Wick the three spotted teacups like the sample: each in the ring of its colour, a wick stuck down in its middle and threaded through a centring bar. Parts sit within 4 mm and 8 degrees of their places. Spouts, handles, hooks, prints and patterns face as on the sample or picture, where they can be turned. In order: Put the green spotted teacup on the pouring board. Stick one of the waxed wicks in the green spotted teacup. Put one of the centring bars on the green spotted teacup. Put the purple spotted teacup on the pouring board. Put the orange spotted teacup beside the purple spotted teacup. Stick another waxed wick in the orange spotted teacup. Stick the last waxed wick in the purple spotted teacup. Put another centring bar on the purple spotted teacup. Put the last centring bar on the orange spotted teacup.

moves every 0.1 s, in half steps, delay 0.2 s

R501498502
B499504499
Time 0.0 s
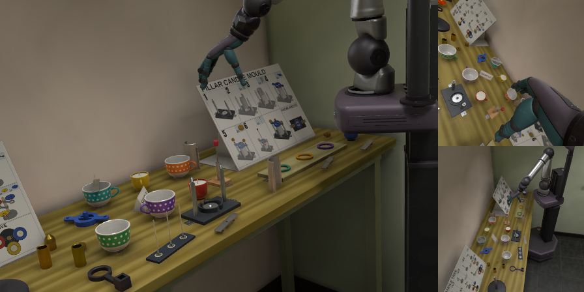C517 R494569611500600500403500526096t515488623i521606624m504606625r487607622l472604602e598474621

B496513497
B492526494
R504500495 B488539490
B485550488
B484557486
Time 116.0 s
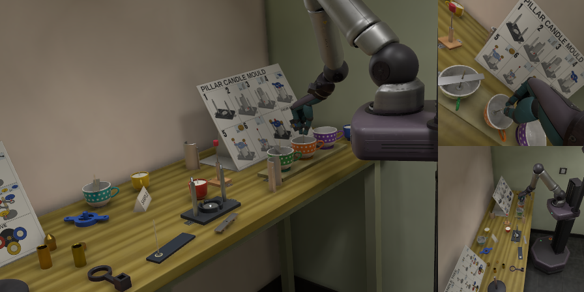C517 R556625664497600503422495563000t515535625i517551626m506544573r490540564l478539559e561498611

Rt500499500i499507499m500500501r500500501
hold
Rt500502500i500498500
Rr500500501
Rt500501500
hold
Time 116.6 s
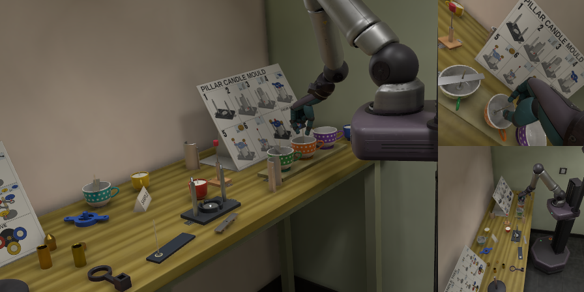C517 R556625664497600503422495563008t515530625i516564626m506544574r490540566l478539559e561498611

hold
R502486499
R501470497
R495446489
R485430474500498500500
R462434444500496500500
R439450413500492500500
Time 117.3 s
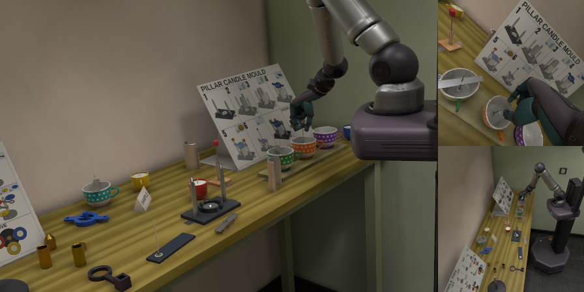C517 R555620664497600503422495563008t515531625i516563626m506544574r490540566l478539559e562495608

R422472389500490500500
R412486378500490500500
R412494374500490500500
R411498372500490500500
R411498372498490501500e499482428
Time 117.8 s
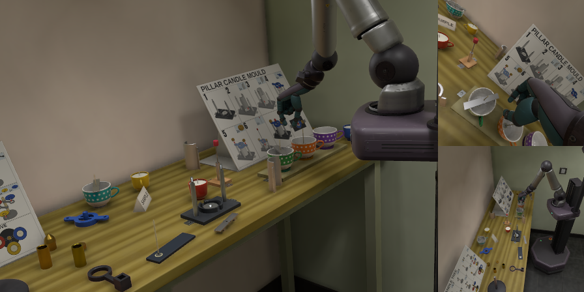C517 R542612647496600503419495559008t515531625i516563626m506544574r490540566l478539559e566485592

R411500372498490501500
R411500372498488501500
R411500372500488500500e471502401
R411500372500488500500e466510383
R411500372500490500500e465518367
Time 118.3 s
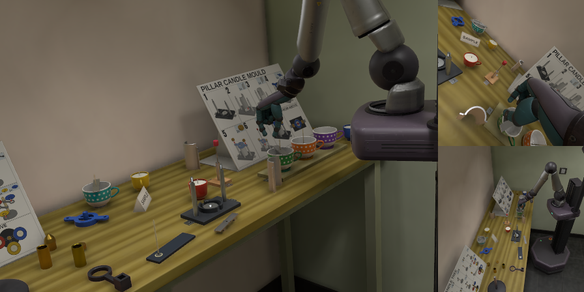C517 R524612622496600503415495553008t515531625i516563626m506544574r490540566l478539559e565482577

R408498372500490500500e472524362
R408498372500490500500e481528361
R408498372500488500500e489532367
R409498373501488502500e498536376
R411498372501488502500e504536388
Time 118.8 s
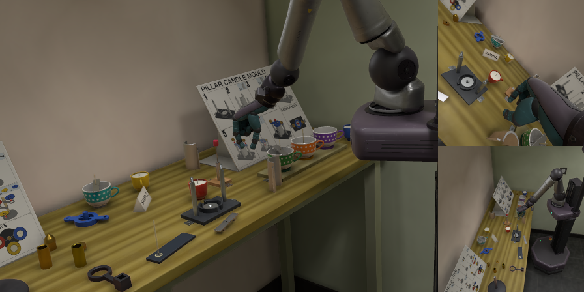C517 R506612598496600502412496547008t515531625i516563626m506544574r490540566l478539559e558485553

R411498372499490503500e507534403
R409498373498490501500e504530425
R409498373498490501500e502526446
R410498375500488500500e495518467
R410498375500490500500
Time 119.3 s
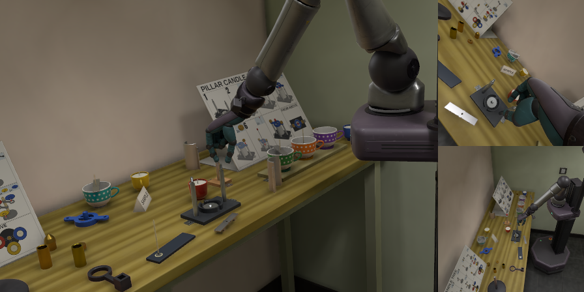C517 R487612574496600502409495541008t515531625i516563626m506544574r490540566l478539559e558492532

R410498375500488500500
R410498375498490501500
R410498375499490503500e465524502
R410500375499490503500e459532496
R411506376498490501500e454542490
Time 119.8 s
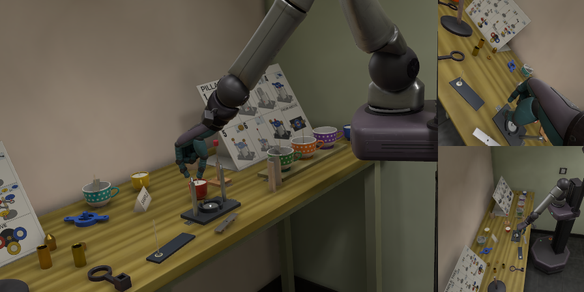C517 R469612549496600502406496534008t515531625i516563626m506544574r490540566l478539559e555495530

R417512382500490500500e450546490
R430520400500490500500e448548494
R445524419e453546495
R461526447498494501500
R476526465
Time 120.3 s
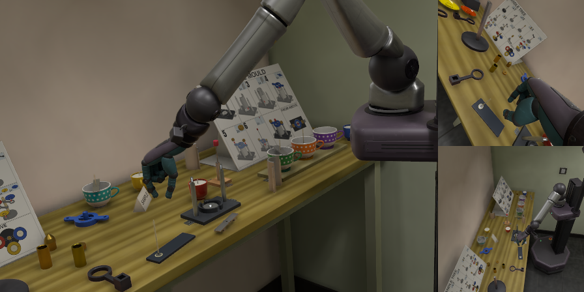C517 R452615527496600502404496528008t515531625i516563626m506544574r490540566l478539559e546502529

R488522482
R495516489
R499512496
R501506497
hold
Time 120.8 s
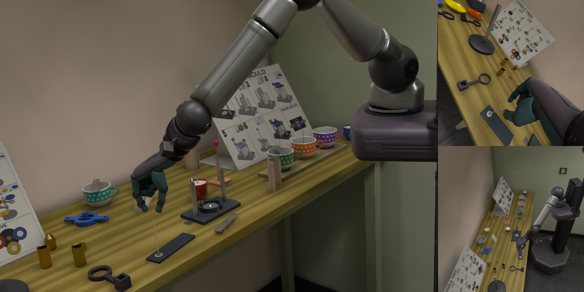C517 R448619521496600501404496526008t515531625i516563626m506544574r490540566l478539559e541508528

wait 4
R502500503
R503498505
hold
hold
hold
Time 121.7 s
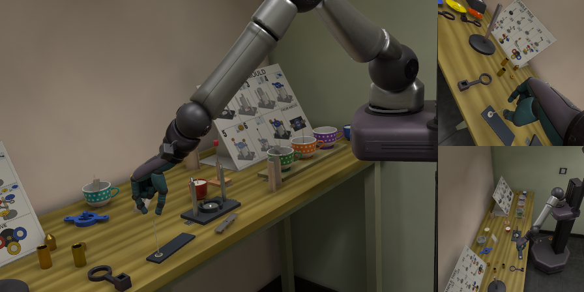C517 R448620521496600501404495526008t515531625i516563626m506544574r490540566l478539559e541509527

hold
R504506502
R504514502
R504526502
R504534502
R503534501
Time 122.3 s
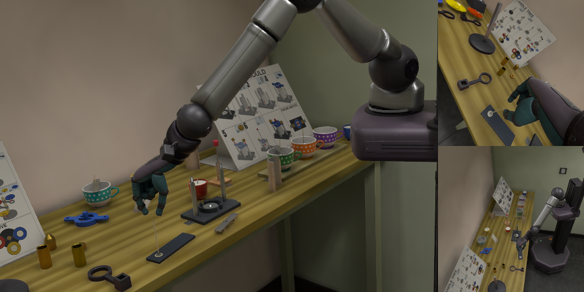C517 R448622521496600501404495526008t515531625i516563626m506544574r490540566l478539559e541509527

R503530501
R503522501
R503514501
R503510501
hold
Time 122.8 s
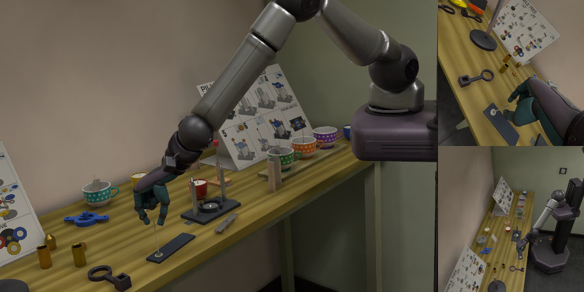C517 R448628521496600501404495526008t515531625i516563626m506544574r490540566l478539559e539513524

hold
R502500503
hold
hold
R503498501
R502498499
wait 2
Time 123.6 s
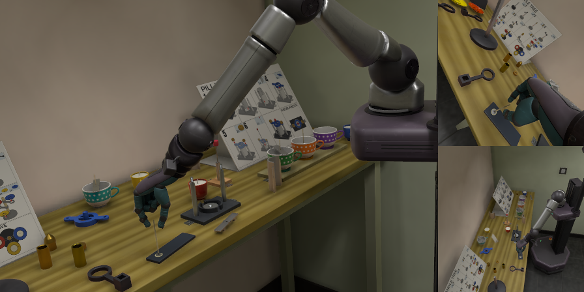C517 R448629521496600501404495526008t515531625i516563626m506544574r490540566l478539559e539514524

hold
Rt500506500i500494500
hold
Rt500506500i501494500
Rt500506500i501494500
Rt500506500i501494500
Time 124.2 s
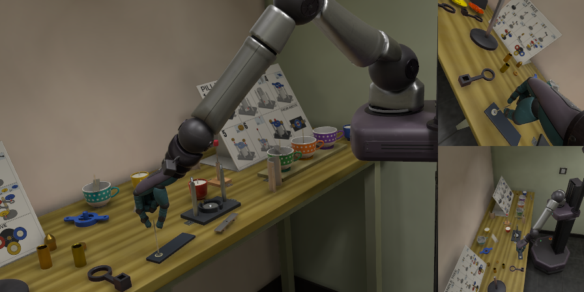C517 R448629521496600501404495526001t515535625i516559626m506544574r490540566l478539559e538515524

Rt500502499
Rt500503499i500496499r500500499
Ri500497499m500500499l501500499
Rr500500498
hold
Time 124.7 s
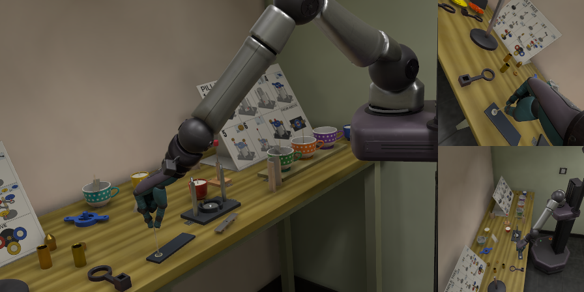C517 R448629521496600501404495526000t515539625i516554626m506544574r490540566l478539559e538515524

Rm500500499
hold
hold
R503484501
R504468502e508482509
R506442505e516462520
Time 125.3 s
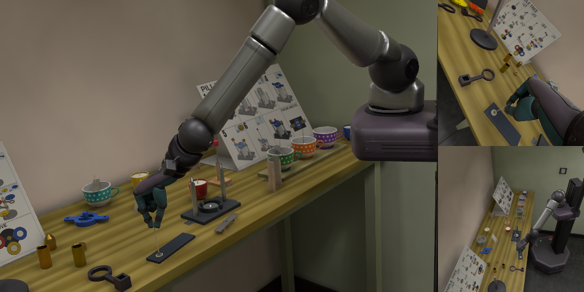C517 R448629521496600501404495526000t515540625i516554626m506544572r490540564l479539558e538515524

R512418514
R525398529500504500500
R539388551500506500500
R558394574500510500500e567412556
R572404591500512500500e575416553
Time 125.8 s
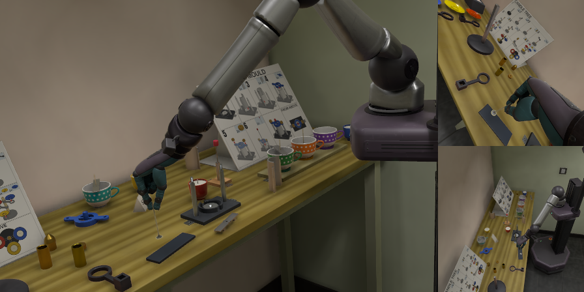C517 R449616523495600501404495527000t515540625i516554626m506544572r490540564l479539558e542507528

R582422604500512500500e577424549
R588436612500512500500e577430549
R591452617500512500500e574440549
R594462620502514499500e572448545
R596470621502514499500e571454544
